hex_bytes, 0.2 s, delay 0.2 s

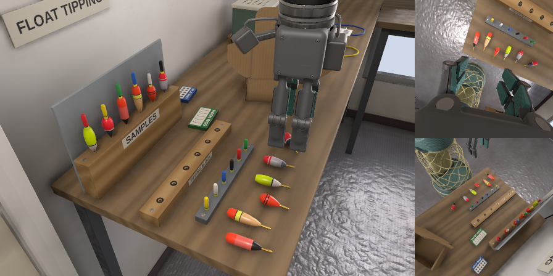R 114 282 388, 2 100 -1, 35 0 94, 71. Camera 1333, -2 62 78, 100 3 0

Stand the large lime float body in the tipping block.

8A995D98C80966781978F
